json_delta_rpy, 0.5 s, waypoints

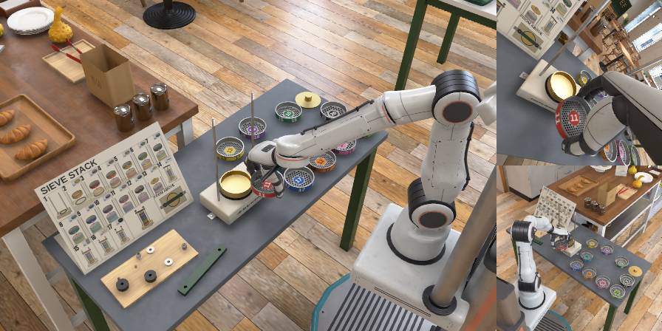R 533 75 131, -6 -17 -98, 93 -37 1, 99, tips 21 7 177, 34 127 178, 9 127 178, -14 60 80, -31 60 72. Base. Camera 7 1006 1303, 38 -59 -72, -84 -54 0

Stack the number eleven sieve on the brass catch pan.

{"arm": {"position": {"x": 78.2, "y": 26.1, "z": 0.0}, "rotation": {"roll": 0.7, "pitch": 0.5, "yaw": 8.4}, "grip": 0.62, "thumb": {"thumb_x": 0.9, "thumb_y": 14.4, "thumb_z": -0.1}, "index": {"index_x": -0.5, "index_y": -7.6, "index_z": 0.4}, "middle": {"middle_x": -0.1, "middle_y": -6.7, "middle_z": -0.6}, "ring": {"ring_x": -0.2, "ring_y": 0.3, "ring_z": -0.2}, "little": {"little_x": 0.5, "little_y": 0.0, "little_z": -0.2}}, "base": {"forward": 0.1, "left": -0.2, "turn_left": 0.0}}
